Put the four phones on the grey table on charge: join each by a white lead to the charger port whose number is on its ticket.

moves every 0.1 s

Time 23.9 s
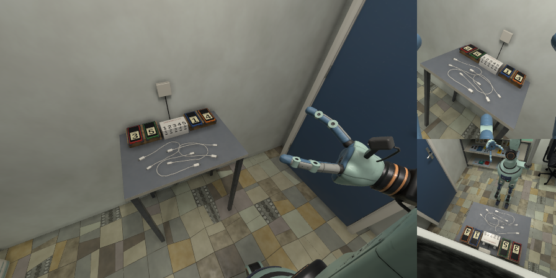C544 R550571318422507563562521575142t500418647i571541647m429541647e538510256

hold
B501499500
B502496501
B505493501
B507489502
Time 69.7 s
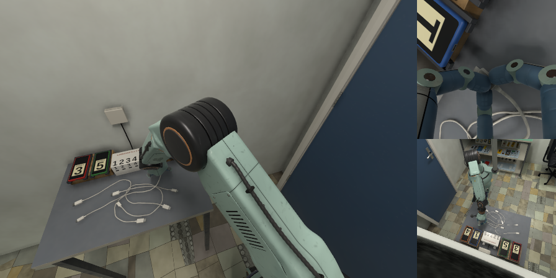C544 R439666370486588546531548418005t500496629i513504632m487505632e493548302

R499500500
hold
hold
R499501504500500501500
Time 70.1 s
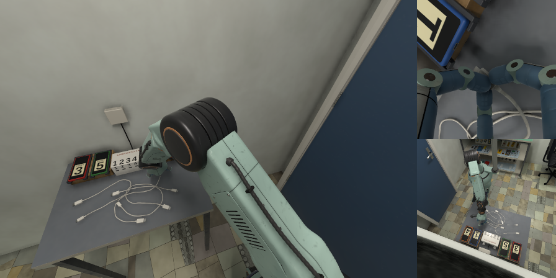C544 R439666370485588546531548418005t500496629i513504632m487505632e493548303

R498502509500501502500
R497502514
R497501516500501501500
R497500514
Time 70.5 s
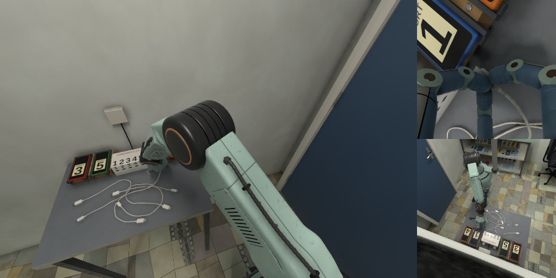C544 R438666376484588546529548417005t500496629i513504632m487505632e493551305

R497500510
hold
hold
hold
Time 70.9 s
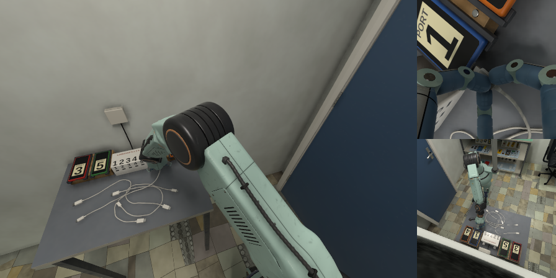C544 R437666378484587546529548417005t500496629i513504632m487505632e493553306

R499501501501500500500
R498502502
R498501502
R499500502
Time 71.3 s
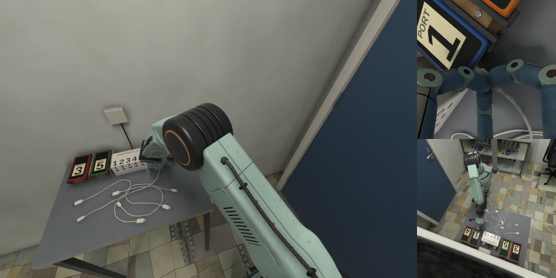C544 R437667379485587547529549418005t500496629i513504632m487505632e493553306

R499500502
R499500502
R499500502
R499500502
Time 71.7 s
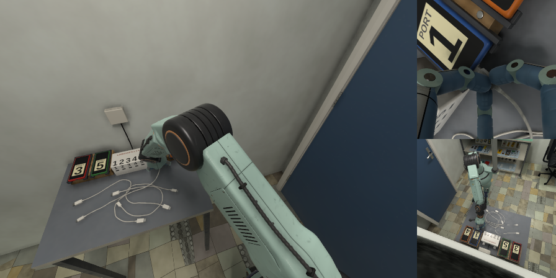C544 R436667379485587547529549418005t500497629i513505633m487505632e492554307

R499501503
hold
hold
hold
